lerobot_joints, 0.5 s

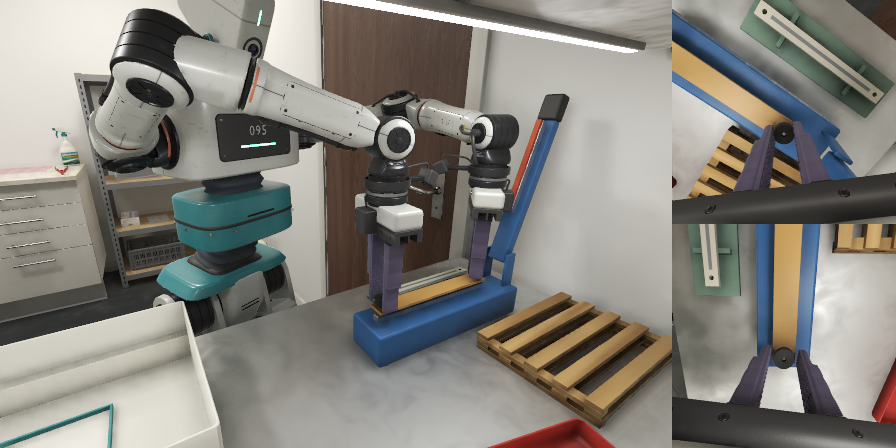R joints 113 13 -122 79 -62 70 -5, 517 -70 105, 0 0 -100, 86 -51 0, 36. L joints 101 12 -112 50 -69 82 -126, 608 134 105, 0 0 -100, -33 94 0, 25. Torso joints 374. Base. Camera 759 -511 398, -58 75 -31, 79 61 -1
{"right_j1.pos": 112.7, "right_j2.pos": 12.8, "right_j3.pos": -122.2, "right_j4.pos": 78.9, "right_j5.pos": -61.5, "right_j6.pos": 69.9, "right_j7.pos": -4.8, "right_grip.pos": 28, "left_j1.pos": 101.0, "left_j2.pos": 12.2, "left_j3.pos": -112.5, "left_j4.pos": 50.5, "left_j5.pos": -68.6, "left_j6.pos": 81.8, "left_j7.pos": -126.1, "left_grip.pos": 20, "t1.pos": 373.7, "forward.pos": 0.0, "left.pos": 0.0, "turn_left.pos": 0.0}

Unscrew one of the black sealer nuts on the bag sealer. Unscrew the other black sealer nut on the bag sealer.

{"right_j1.pos": 108.6, "right_j2.pos": 15.0, "right_j3.pos": -115.7, "right_j4.pos": 79.0, "right_j5.pos": -67.6, "right_j6.pos": 74.0, "right_j7.pos": -66.5, "right_grip.pos": 15, "left_j1.pos": 103.6, "left_j2.pos": 11.2, "left_j3.pos": -118.7, "left_j4.pos": 51.0, "left_j5.pos": -62.9, "left_j6.pos": 79.1, "left_j7.pos": -63.4, "left_grip.pos": 15, "t1.pos": 374.6, "forward.pos": -0.1, "left.pos": 0.1, "turn_left.pos": 0.0}
